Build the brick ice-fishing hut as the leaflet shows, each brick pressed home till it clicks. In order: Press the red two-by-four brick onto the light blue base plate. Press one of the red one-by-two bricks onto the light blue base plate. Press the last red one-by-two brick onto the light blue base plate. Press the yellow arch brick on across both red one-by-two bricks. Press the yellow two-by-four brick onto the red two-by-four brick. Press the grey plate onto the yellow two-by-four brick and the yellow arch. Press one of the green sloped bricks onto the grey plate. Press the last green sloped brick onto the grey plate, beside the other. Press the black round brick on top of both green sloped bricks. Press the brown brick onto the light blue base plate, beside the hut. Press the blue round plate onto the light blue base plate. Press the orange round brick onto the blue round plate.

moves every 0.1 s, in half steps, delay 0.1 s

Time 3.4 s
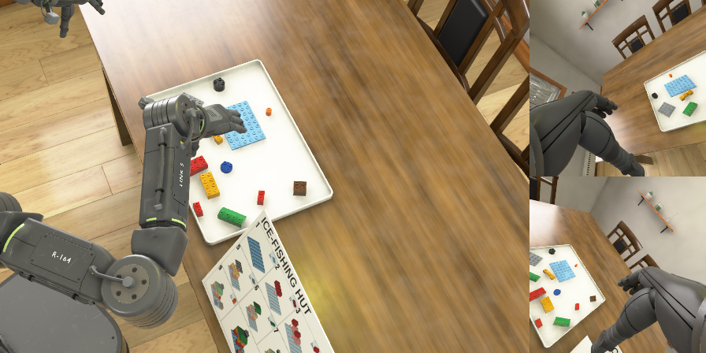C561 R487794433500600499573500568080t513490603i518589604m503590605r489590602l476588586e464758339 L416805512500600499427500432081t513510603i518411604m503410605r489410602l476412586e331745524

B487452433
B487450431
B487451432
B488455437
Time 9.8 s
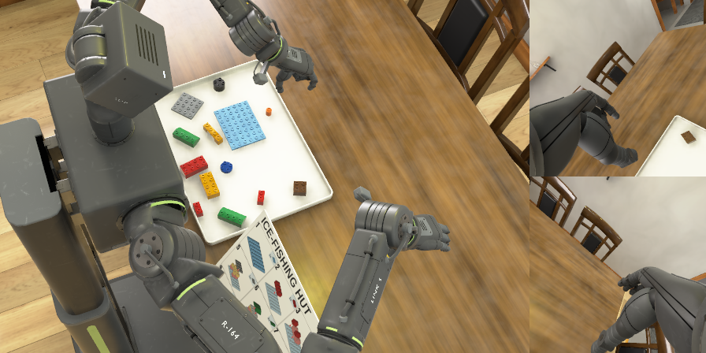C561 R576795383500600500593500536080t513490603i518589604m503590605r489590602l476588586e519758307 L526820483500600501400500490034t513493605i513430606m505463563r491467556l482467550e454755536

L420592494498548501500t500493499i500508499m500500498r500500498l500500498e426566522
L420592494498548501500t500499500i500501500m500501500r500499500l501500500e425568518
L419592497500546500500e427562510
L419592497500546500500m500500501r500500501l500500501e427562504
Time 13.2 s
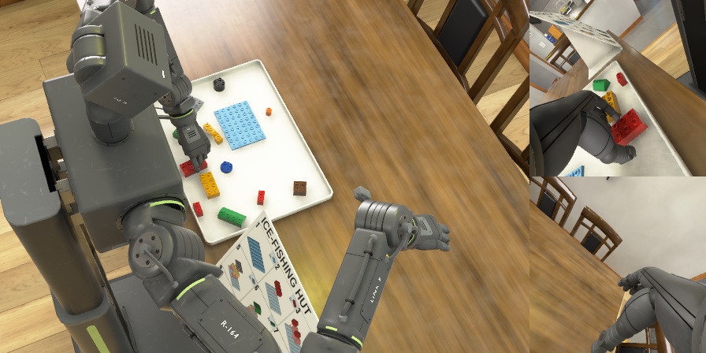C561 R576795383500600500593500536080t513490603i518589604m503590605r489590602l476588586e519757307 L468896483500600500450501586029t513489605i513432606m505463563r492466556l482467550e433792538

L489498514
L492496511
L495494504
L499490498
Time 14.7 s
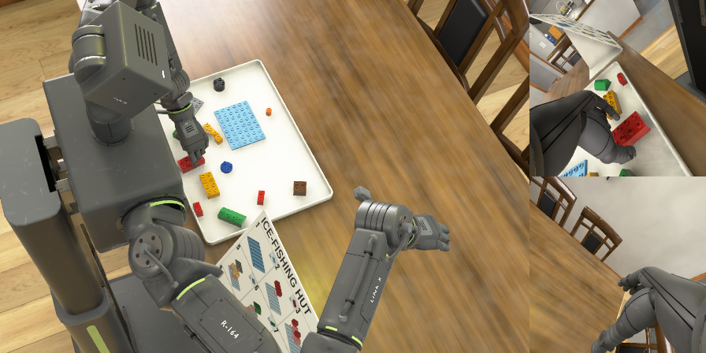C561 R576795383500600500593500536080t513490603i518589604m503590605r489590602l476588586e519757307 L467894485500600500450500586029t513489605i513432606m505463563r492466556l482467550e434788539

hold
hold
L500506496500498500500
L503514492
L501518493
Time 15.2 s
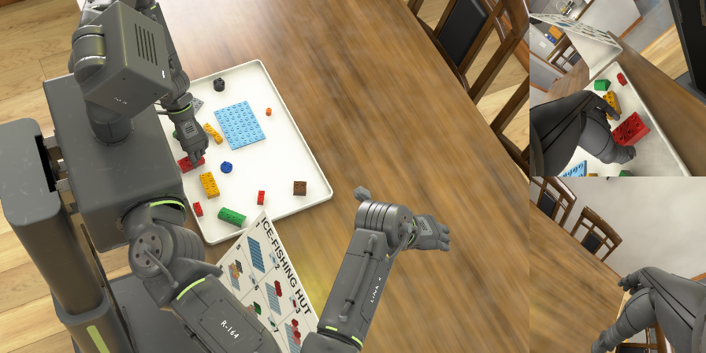C561 R576795383500600500593500536080t513490603i518589604m503590605r489590602l476588586e519757307 L467895484500600500449500586029t513489605i513432606m505463563r492466556l482467550e434789538

L500518496500498500500
L498512496
L499508498
hold
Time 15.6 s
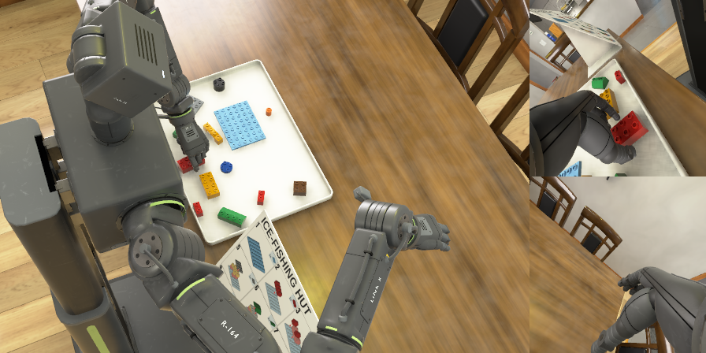C561 R576795383500600500593500536080t513490603i518589604m503590605r489590602l476588586e519757307 L467898484500600500448500586029t513489605i513432606m505463563r492466556l482467550e433792538

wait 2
Lt500497500i500502500
L498498501t500495500i500505500
L496498502t500495500
Lt500495500i500505500
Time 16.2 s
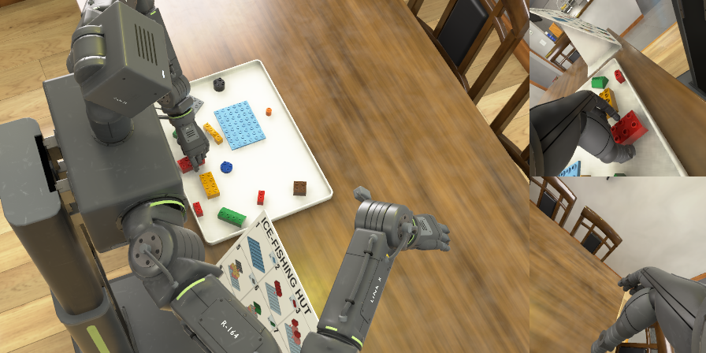C561 R576795383500600500593500536080t513490603i518589604m503590605r489590602l476588586e519757307 L467898484500600500448500586026t513487605i513434606m505463563r492466556l482467550e433792538

L496500502t500496500i500506500
L496500502t500496500i500506500
Lt500496500i500506500
L497498499t500498499i500504499
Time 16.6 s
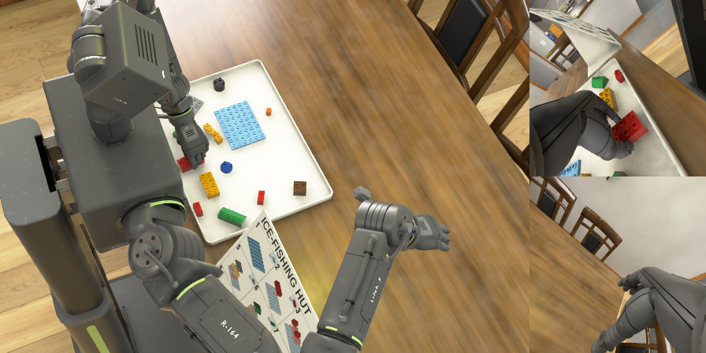C561 R576795383500600500593500536080t513490603i518589604m503590605r489590602l476588586e519757307 L467898484500600500448500586018t513482605i513440606m505463563r492466556l482467550e434792538

L497486499t500492498i501510497m500500498r500500498l501500499
L501474502t501485496i502515495m500500497l501500498
L513458509502492499500t501482496i502516496r500500497
L525452515500484500500i502515496m500500497l501500498
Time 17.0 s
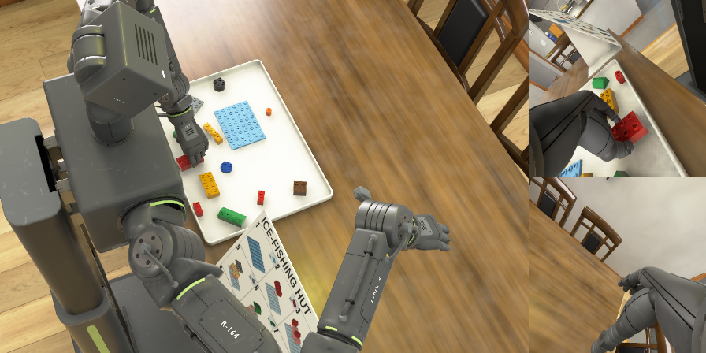C561 R576795383500600500593500536080t513490603i518589604m503590605r489590602l476588586e519757307 L467896484500600500448500586017t513482604i513443605m505463561r492466554l482467549e433791538

L531458518500472500500m500500497r500500498l500500498
L532470520500464500500i502516495r500500498
L528482522500456500500t502484496m500500497r500500498l500500498
L527490525502452499500
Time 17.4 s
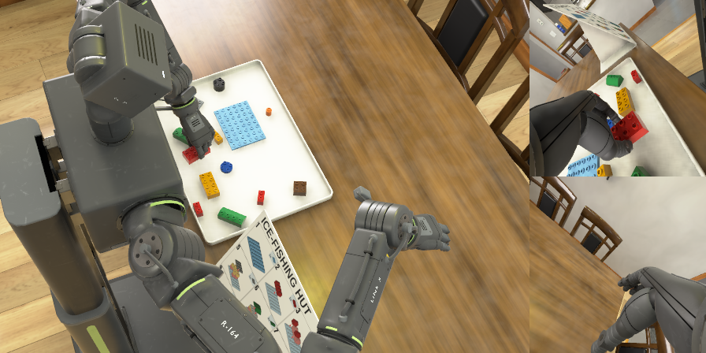C561 R576795383500600500593500536080t513490603i518589604m503590605r489590602l476588586e519757307 L472890486500600500438500578016t512481604i513442605m506463557r492467552l482467547e425788538

L528494526502450499500m500500498r500500498l500499498
L530496526502450499500m500500498r500500498
L530496526501450497500
L531498523501450497500m500499498r500499498l500499498
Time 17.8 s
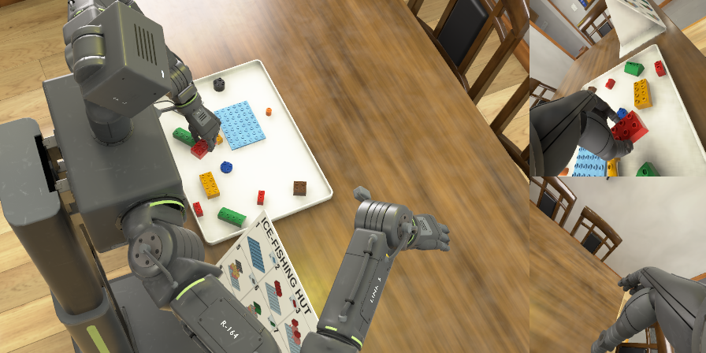C561 R576795383500600500593500536080t513490603i518589604m503590605r489590602l476588586e519757307 L476889490499600500420499559016t513481604i513442605m506463555r492467550l482466545e416792536

L531500523501450497500
L531500523501450497500
L531500523499450498500
L530502521499450498500r500499499
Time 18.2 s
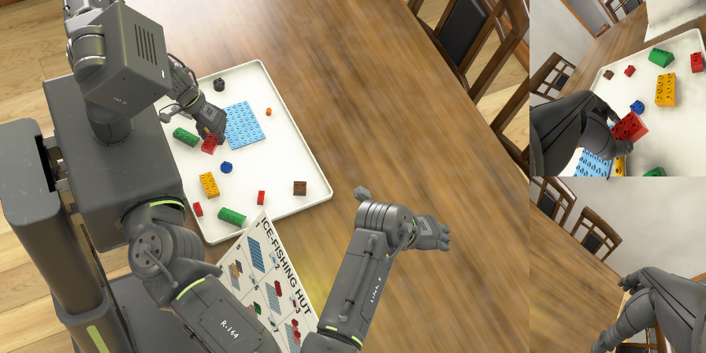C561 R576795383500600500593500536080t513490603i518589604m503590605r489590602l476588586e519757307 L481889494500600500406500535016t513481604i513442605m506462553r492466548l482465543e412796533

L530502521499450498500
L529504519502450499500
L529504519502450499500
L529504519502450499500
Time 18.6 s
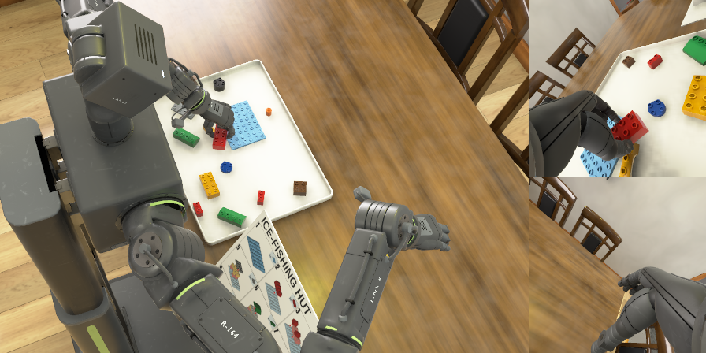C561 R576795383500600500593500536080t513490603i518589604m503590605r489590602l476588586e519757307 L487889497500600500400500508016t513481604i513442605m506462553r492465547l482465543e410802531

L528504522502450499500
L528504522500450500500
L530506521500452500500
L533510522500456500500
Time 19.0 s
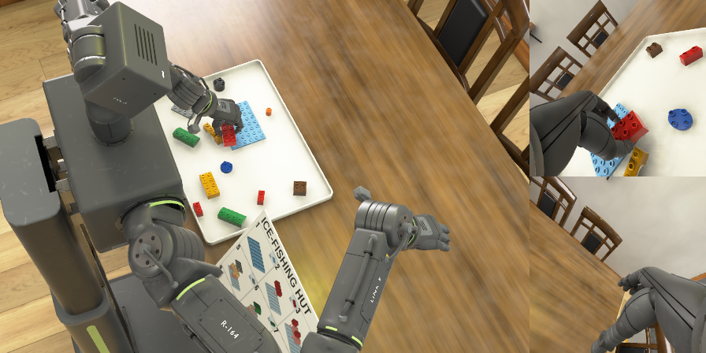C561 R576795383500600500593500536080t513490603i518589604m503590605r489590602l476588586e519757307 L492890501500600500402500480016t513481604i513442605m506462553r492465547l482465543e410809527

L528516517502468499500
L519518513502480499500
L511516508
L504512503
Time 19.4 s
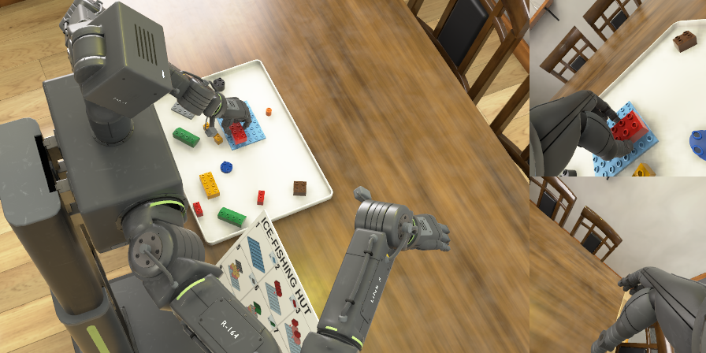C561 R576795383500600500593500536080t513490603i518589604m503590605r489590602l476588586e519757307 L496892504500600500408500461016t513481604i513442605m506462553r492465547l482465543e412816523

hold
hold
hold
hold
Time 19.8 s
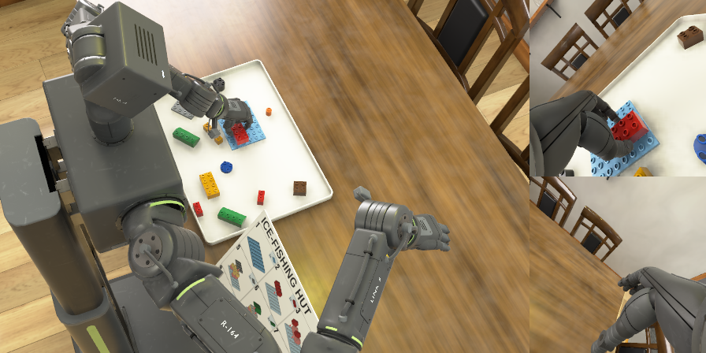C561 R576795383500600500593500536080t513490603i518589604m503590605r489590602l476588586e519757307 L497894504500600500409500459016t513481604i513442605m506462553r492465547l482465543e413817522

L500502500
L501506502e509498505
L501508502e509500505
L499508503e507500501
L498508501e504504498
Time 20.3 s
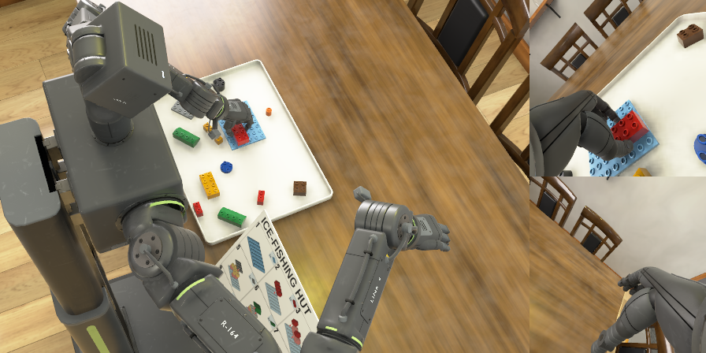C561 R576795383500600500593500536080t513490603i518589604m503590605r489590602l476588586e519757307 L497895504500600500409501459016t513481604i513442605m506462553r492465547l482465543e414817522

L497506499e503504496
L497504499e501504497
Le502502499
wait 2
L497506499t501480494i503519494r499499500
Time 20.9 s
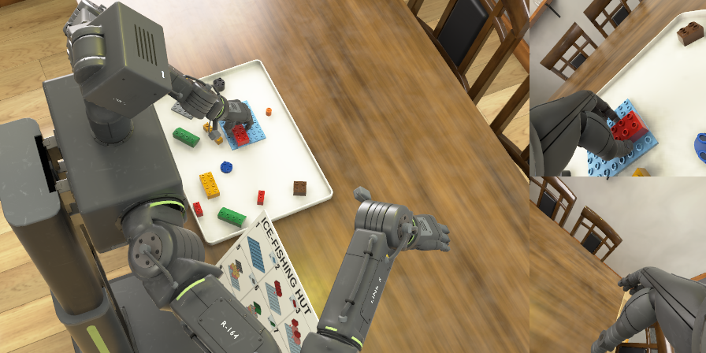C561 R576795383500600500593500536080t513490603i518589604m503590605r489590602l476588586e519757307 L497896504500600500409501459016t513481604i513442605m506462553r492465547l482465543e414817522

L497512499t502470489i504528488
L497516499t503469488i505530487
L497520499499502503500t503468487i504531486
L499524498
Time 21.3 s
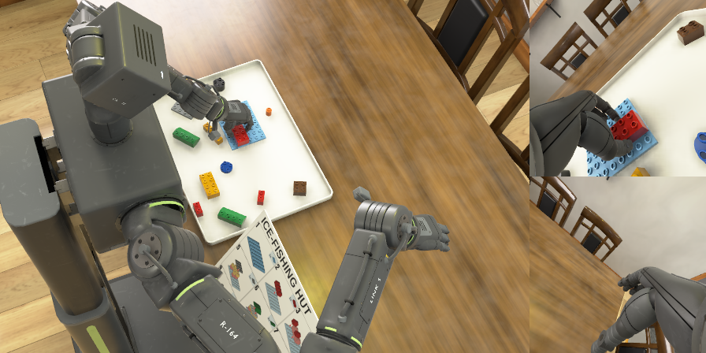C561 R575795383500600500593500536080t513490603i518589604m503590605r489590602l476588586e519757307 L497896504501600501409501459015t513480604i514443605m506462553r491464547l482465543e414818522

L498528501
hold
L496522502500500500500
hold
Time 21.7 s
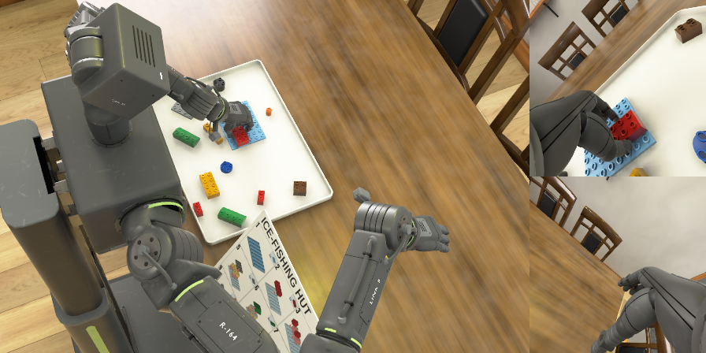C561 R575795383500600501593500536080t513490603i518589604m503590605r489590602l476588586e519757308 L498897504500600501408500460015t512480604i513443605m506462553r491464547l482465543e415818521

hold
hold
L497508499t503476492i504524491
L497498499t501491498i501509498
L499496498t500501500i499500500
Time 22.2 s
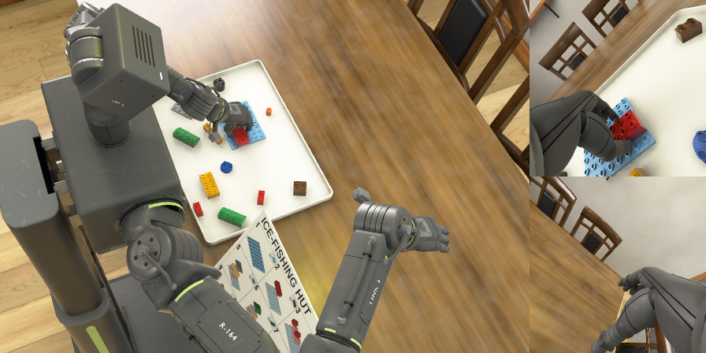C561 R575795383500600501593500536080t513490603i518589604m503590605r489590602l476588586e519757308 L497898504500600501408501460016t512480604i514443605m506462553r491464547l482465543e414819521

L499494498t499501500i499499500
L497482499t499501500i499498500
L495468494t500501500i500498500
L486450471499502498500t500505500i499495500m500500501r500501501l500500501
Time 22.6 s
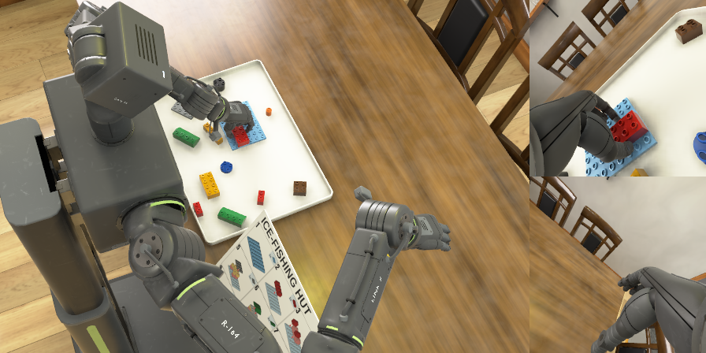C561 R576795383500600500593500536080t513490603i518589604m503590605r489590602l476588586e519758307 L498897504500600500408500460020t512483604i513441605m506462553r491464547l482465543e414818522

L475442443t500506500i500493500m500501505r500502503l501502502
L463452409500504500500t500504500i500495500m500502506r500501505l501502504
L453470383500504500500m500501506l500501502
L448488368500504500500m500500505r500500502l500500502
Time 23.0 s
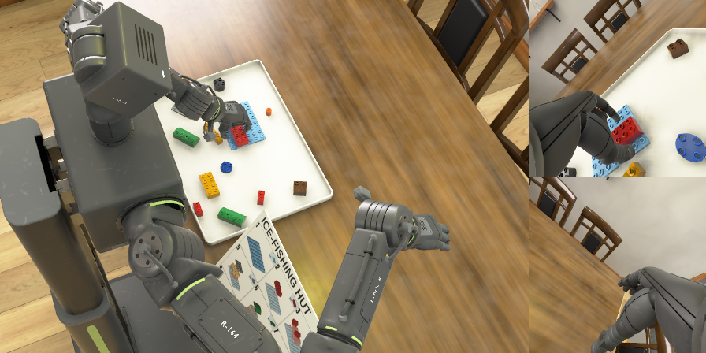C561 R576795383500600500593500536080t513490603i518589604m503590605r489590602l476588586e519757307 L494889497500600500408500461027t512488604i513434605m506463557r491466550l482467545e411816522

L445500362r500500502l500500503
L444506360500504500500e477556429
L444508360r500500502e477554424
L447510366498504501500r500500502l501500501
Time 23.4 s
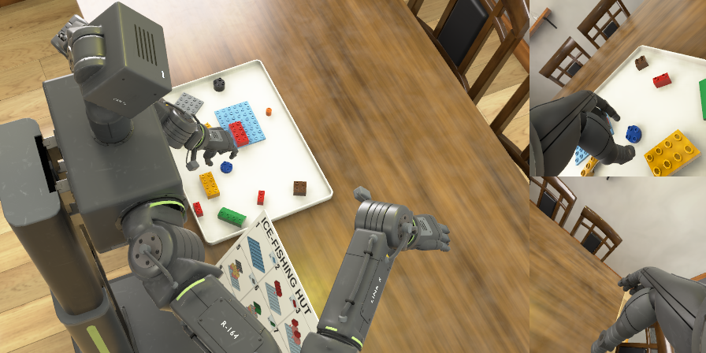C561 R576795383500600500593500536080t513490603i518589604m503590605r489590602l476588586e519757307 L486888476500600501407500463027t512488604i513434605m506464562r491466553l482467548e407824513

L450510377l501500501e470546414
L461512405e466534419
L473512435e470522437
L484510466
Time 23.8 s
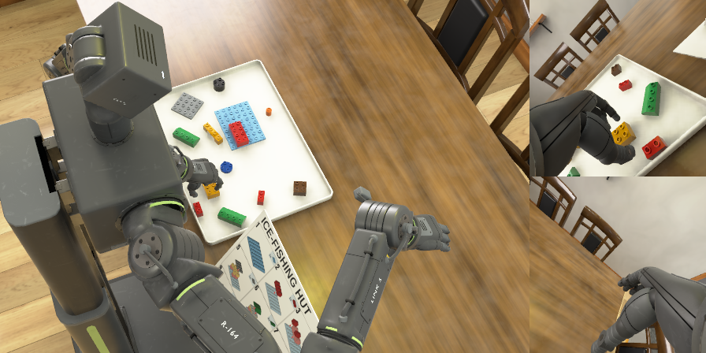C561 R576795383500600500593500536080t513490603i518589604m503590605r489590602l476588586e519757307 L478889456500600500407500464027t512488604i513434605m506463562r491466555l482467550e402831500

hold
L496502495
hold
hold
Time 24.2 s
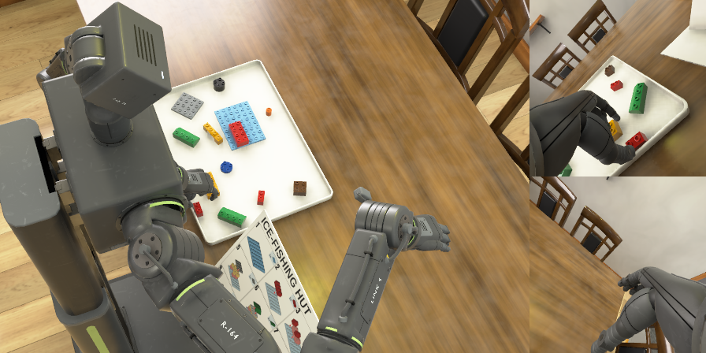C561 R576795383500600500593500536080t513490603i518589604m503590605r489590602l476588586e519757308 L476891451500600500407500464027t512488604i513434605m506463562r491466555l482467550e400833495

hold
hold
hold
L499500503
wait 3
L496510500t500497500i499503500
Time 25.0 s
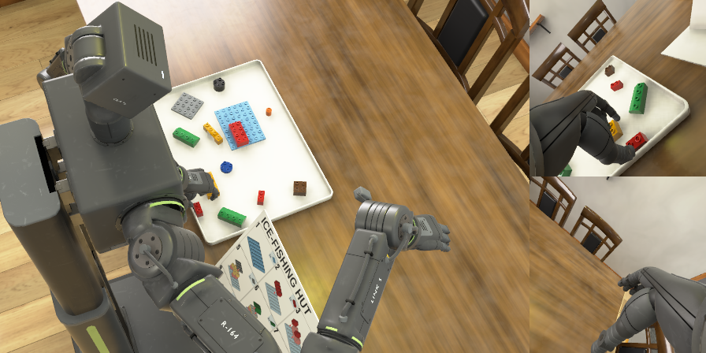C561 R576795383500600500593500536080t513490603i518589604m503590605r489590602l476588586e519757308 L476891451500600500407500464027t512488604i513434605m506463562r491466555l482467550e400833495

L496520500499500498500t500495500i499505500
L497526499i500505500
L500524500t500496500
L506516504t500499500i500502500
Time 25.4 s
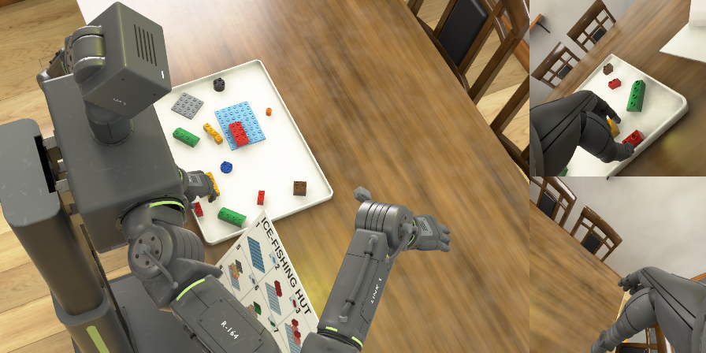C561 R576795383500600500593500536080t513490603i518589604m503590605r489590602l476588586e519757308 L476894451500600500407500464021t512484604i512438605m506463562r491466555l482467550e400833495

L512508506t501494500i501507499m500500499r500500499l500500499
L515502508t500501500i500501500m500500501r500500501l500500501
L518500509t500496499i500505499m499500500r500501500l500500499
L520500508t500501500i500497500m500500501r500500501l500500501
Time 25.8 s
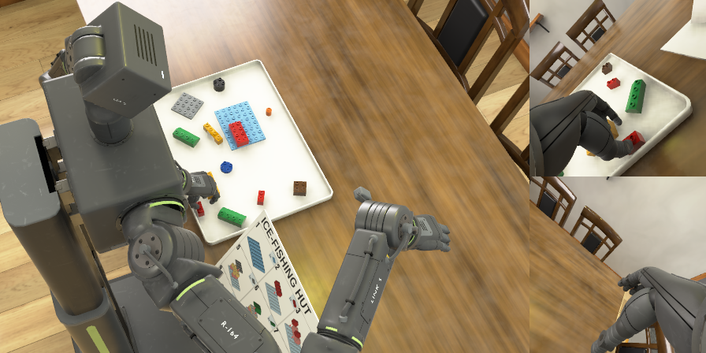C561 R576795383500600500593500536080t513490603i518589604m503590605r489590602l476588586e519757308 L478895452500600500407500464016t513482604i513442605m506464562r491466555l482467550e401833495

L520500508
L520498510t500501501
L520498510
L520500508
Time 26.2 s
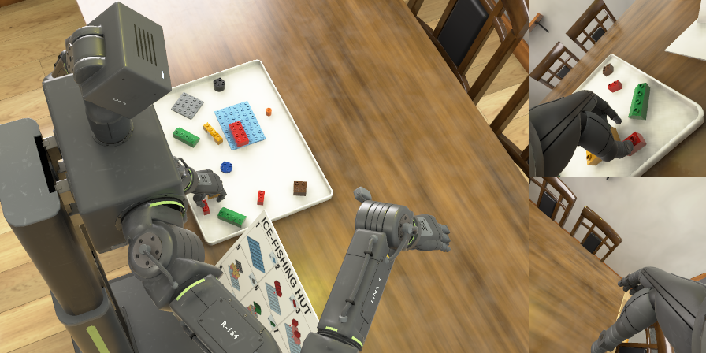C561 R576795383500600500593500536080t513490603i518589604m503590605r489590602l476588586e519757308 L481895453500600500407500464018t513482604i513440605m506464562r491466556l482467550e403834495

L518500509
L512498506
L504496505
L497490499
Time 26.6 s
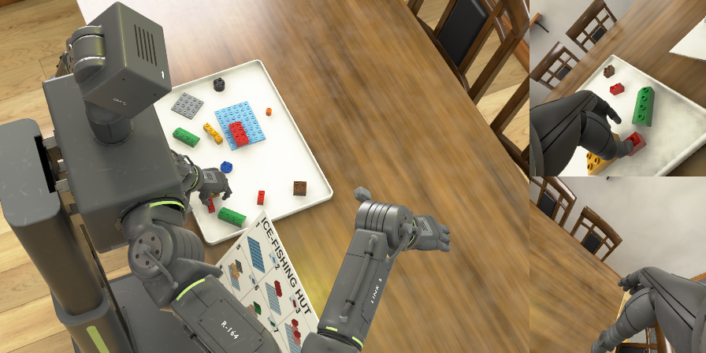C561 R576795383500600500593500536080t513490603i518589604m503590605r489590602l476588586e519757308 L484895455500600500407500464018t513482605i513440605m506464562r491466556l482467550e405835495

L492486497
L489488496
L488490497
L485492496
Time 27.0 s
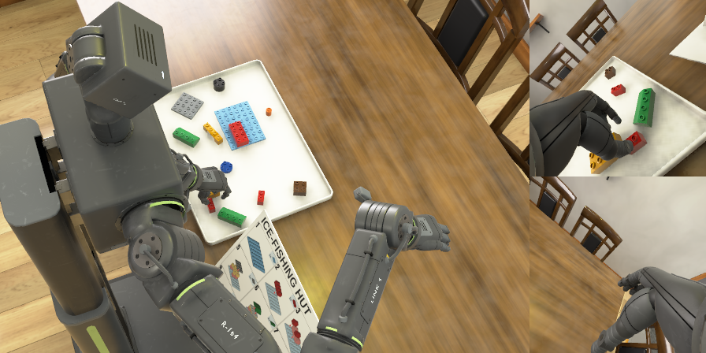C561 R576795383500600500593500536080t513490603i518589604m503590605r489590602l476588586e519757307 L483893454500600500407500464018t513482605i513440605m506464562r491466556l482467550e405835495

L482492495
hold
hold
hold
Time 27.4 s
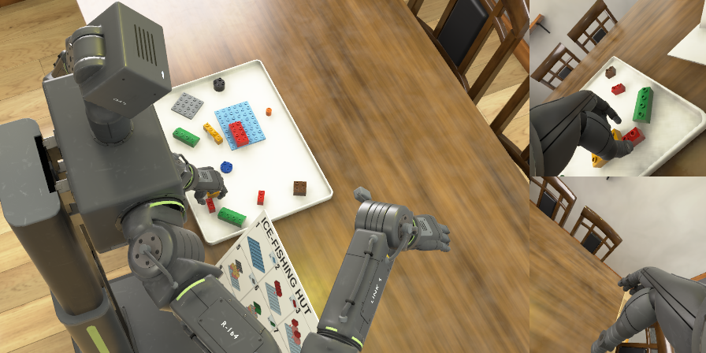C561 R576795383500600500593500536080t513490603i518589604m503590605r489590602l476588586e519757307 L481892454500600500407500464018t513482605i513440605m506464562r491466556l482467550e403834495

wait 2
L495504498
L492512497502502499500e504502503
L492522497
L496528500
